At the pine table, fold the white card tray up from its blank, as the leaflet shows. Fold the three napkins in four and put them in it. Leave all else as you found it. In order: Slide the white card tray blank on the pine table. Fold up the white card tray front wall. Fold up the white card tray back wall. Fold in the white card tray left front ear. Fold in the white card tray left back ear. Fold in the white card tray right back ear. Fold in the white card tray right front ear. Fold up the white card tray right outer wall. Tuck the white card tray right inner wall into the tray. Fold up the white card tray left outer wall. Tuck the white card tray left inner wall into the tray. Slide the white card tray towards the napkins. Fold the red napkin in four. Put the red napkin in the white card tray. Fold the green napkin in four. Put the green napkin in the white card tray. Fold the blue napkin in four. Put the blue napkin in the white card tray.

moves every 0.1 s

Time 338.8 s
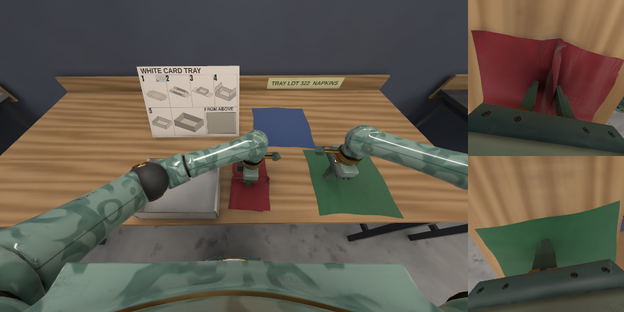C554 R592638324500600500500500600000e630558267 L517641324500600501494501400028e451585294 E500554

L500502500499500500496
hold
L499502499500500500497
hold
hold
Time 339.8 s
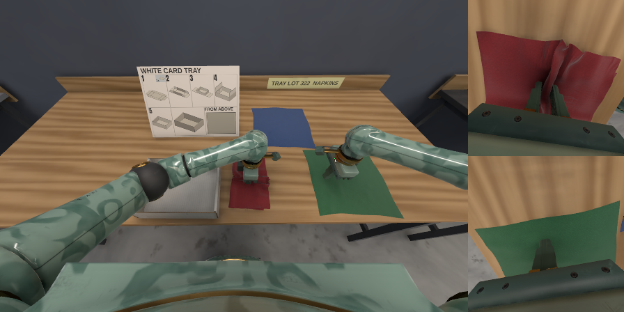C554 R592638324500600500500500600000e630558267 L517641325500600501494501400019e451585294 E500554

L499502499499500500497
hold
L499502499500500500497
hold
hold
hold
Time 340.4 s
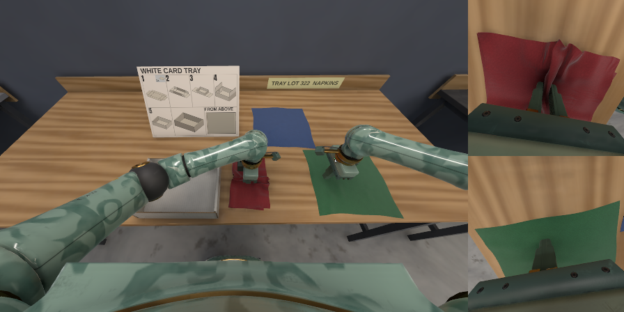C554 R592638324500600500500500600000e630558267 L517641325501600501494501400014e451585294 E500554

L500502499499500500497
L500502499499500500508
L499502499500500501497
hold
hold
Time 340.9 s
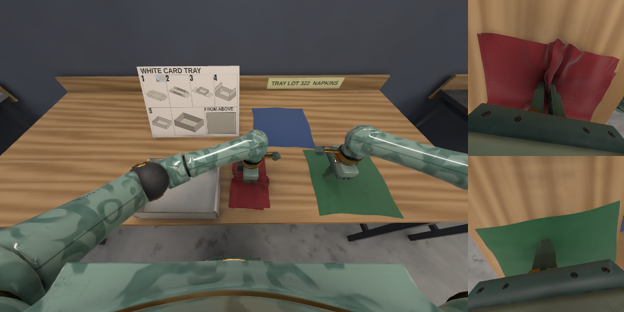C554 R592638324500600500500500600000e630558267 L517641325500600501494501400009e451585294 E500554

hold
L500502499499500500497
L500502499499500500508
L499502499500500500497
L499502499500500500497
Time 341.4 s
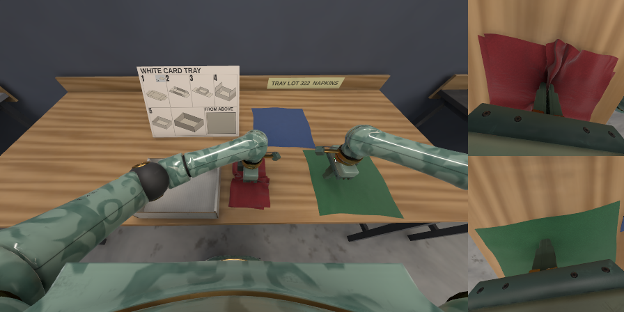C554 R592638324500600500500500600000e630558267 L517641325500600501494501400003e451585294 E500554

hold
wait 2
L500502499500500500508
L500497499
L500488499
L500479500
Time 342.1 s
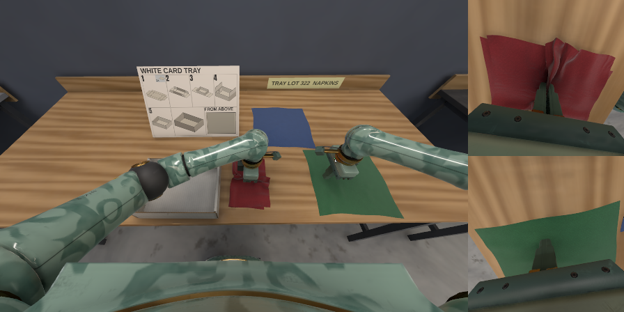C554 R592638324500600500500500600000e630558267 L517640324500600500494500400003e451584294 E500554

L499476500
L499476500
L500475500e500491506
L500474500
L500473500
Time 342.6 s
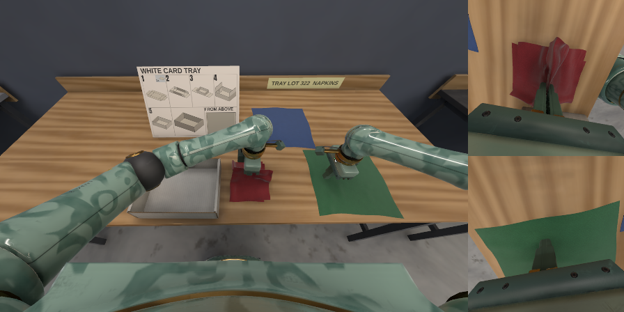C554 R592638324500600500500500600000e630558267 L517627324500600500494500400003e449579298 E500554

L500473500
L500474499
L500475499
L500476500
L500476500
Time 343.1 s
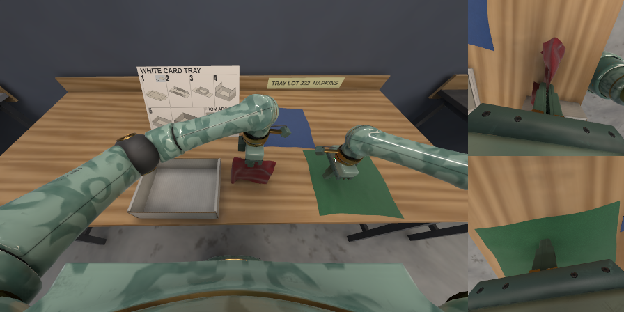C554 R592638324500600500500500600000e630558267 L517611324500600501494501400003e449570304 E500554

L500477500
L500483500
hold
hold
hold
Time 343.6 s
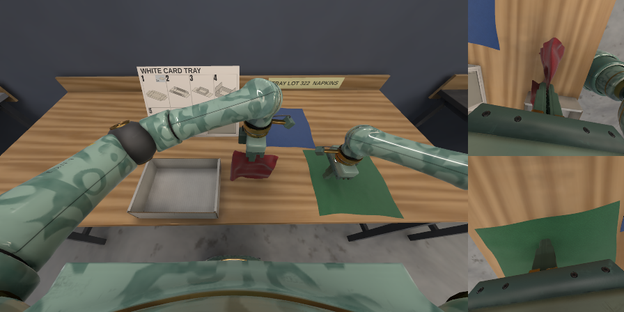C554 R592638324500600500500500600000e630558267 L517605324500600500494500400003e448564306 E500554

hold
hold
hold
hold
hold
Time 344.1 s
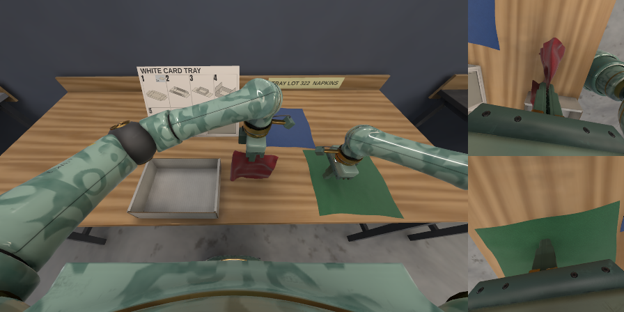C554 R592638324500600500500500600000e630558267 L517605324500600500494500400003e448564306 E500554

hold
hold
L496485499500494500500e496490504
L493470498500487500500e492477508
L492467497500485500500
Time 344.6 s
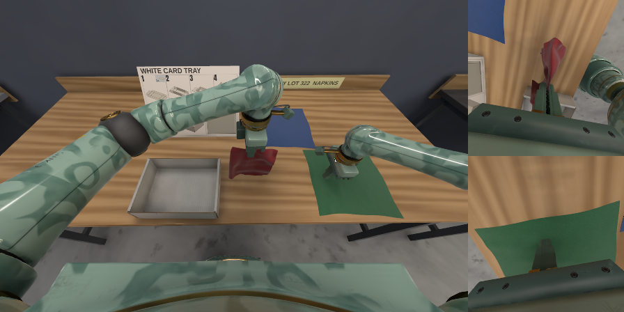C554 R592638324500600500500500600000e630558267 L516598324500600501504501400003e446560308 E500554

L491472497499486500500
L490479497499485500500
L488485496500485500500
L486492495500484500500
L486497495500484500500
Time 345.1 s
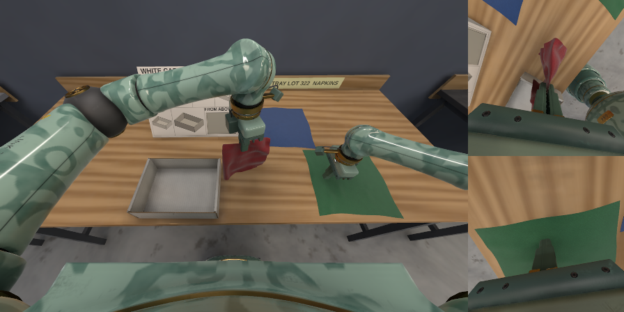C554 R592638324500600500500500600000e630558267 L510588322500600501532500405003e439548310 E500554

L485499495499483500500e485496500
L484499495499483500500
L484499495500483501500
L484499495500482501500
L484499494500482500500
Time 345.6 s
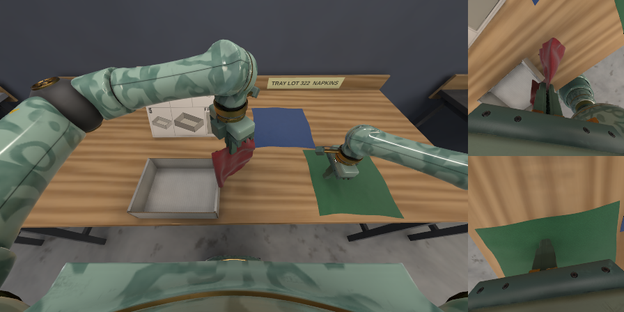C554 R592638324500600500500500600000e630558267 L500588319500600500564500424003e430544310 E500554

L483499495500482500500
L483499495500482500500
L484499495500482500500e484496496
L484499494499483500500
L485499494499483500500
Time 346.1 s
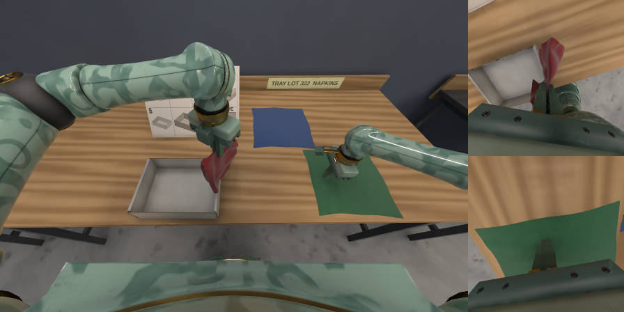C554 R592638324500600500500500600000e630558267 L491588316501600500586499450003e420541308 E500554

L485499495500483501500
L485499496500484501500
L485499495500484500500
L486500495500484500500
L485504495500485500500
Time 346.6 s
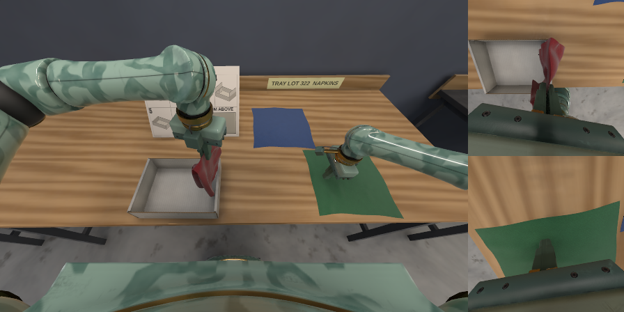C554 R592638324500600500500500600000e630558267 L483588314500600500598500479003e412537305 E500554

L485509495500486500500e484506493
L484516495500486500500
L484520495500487500500
L490513497500492500500
hold
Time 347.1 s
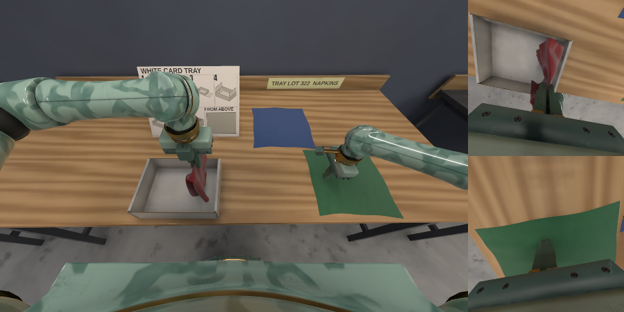C554 R592638324500600500500500600000e630558267 L476595312501600500600499500003e404541301 E500554

hold
hold
hold
hold
hold
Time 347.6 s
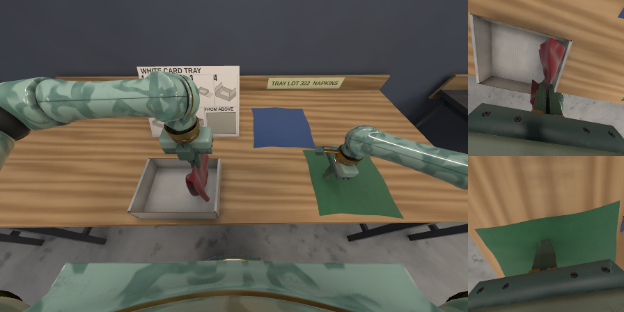C554 R592638324500600500500500600000e630558267 L476595312500600500600500500003e404541301 E500554

hold
L500500499
hold
hold
hold
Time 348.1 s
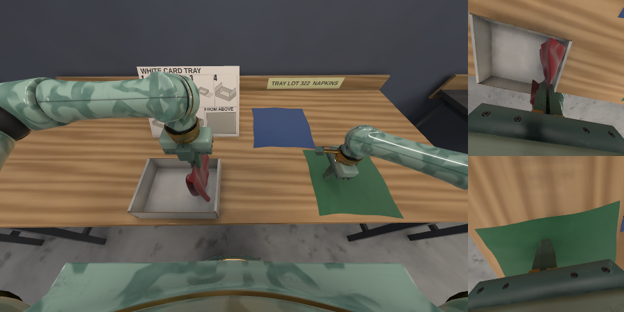C554 R592638324500600500500500600000e630558267 L476595312500600500600500500003e404541301 E500554

hold
hold
hold
hold
hold
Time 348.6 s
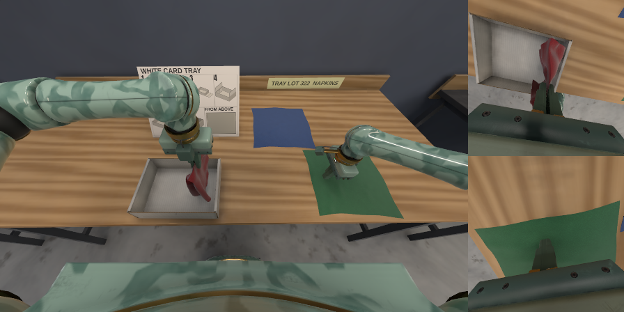C554 R592638324500600500500500600000e630558267 L476595312500600500600500500003e404541301 E500554

hold
hold
hold
hold
hold
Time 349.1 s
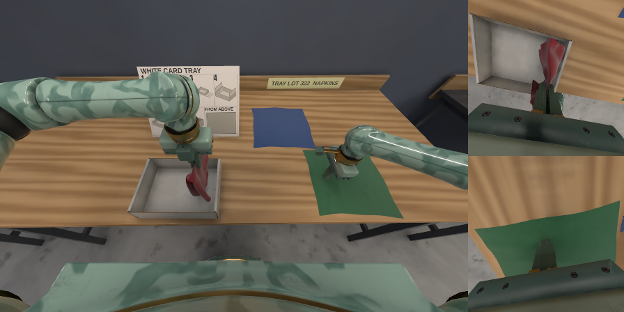C554 R592638324500600500500500600000e630558267 L476595312500600500600500500003e404541301 E500554

hold
hold
hold
hold
hold
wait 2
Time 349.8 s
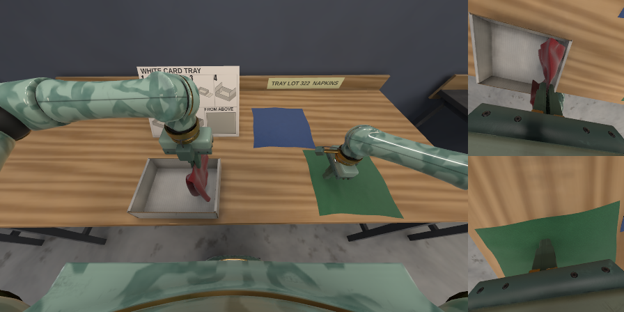C554 R592638324500600500500500600000e630558267 L476595312500600500600500500003e404541301 E500554

L490502500
L480504499
L476505499500499500500
L476505499
L476505499
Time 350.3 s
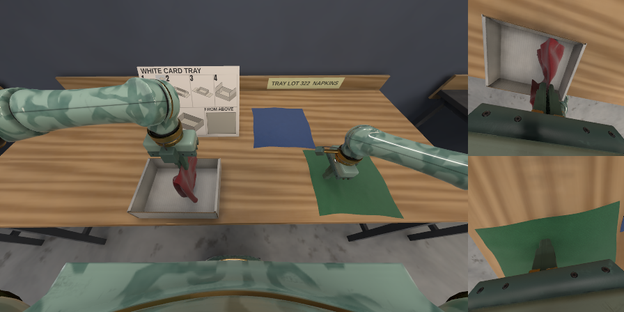C554 R592638324500600500500500600000e630558267 L465598312501600500600499500003e395543295 E500554

L476505499
L475506499
L475506499e482507482
L474506499
L473506499
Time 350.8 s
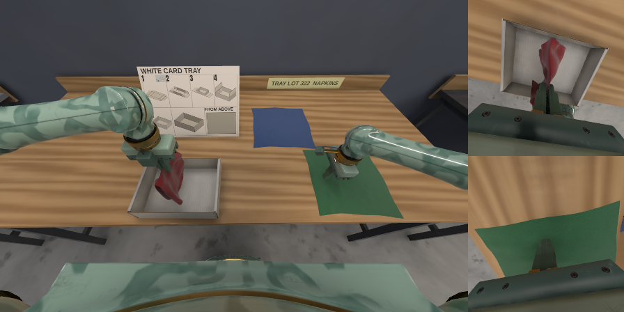C554 R592638324500600500500500600000e630558267 L451601312501600500600499500003e385546285 E500554

L473506499
L473507499
L474510499
L477514499
L484519499500500501500
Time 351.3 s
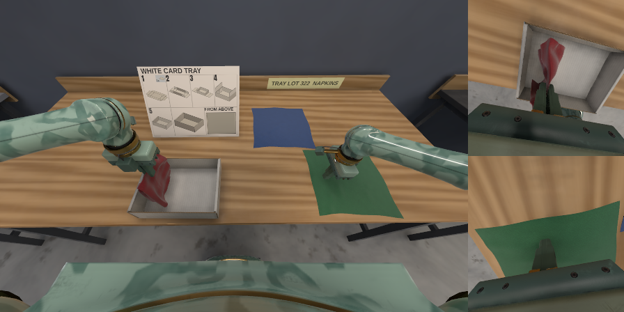C554 R592638324500600500500500600000e630558267 L438608311500600500600500500003e376547274 E500554

L493522500
L505522500
L515521500
L520520500
L521519499
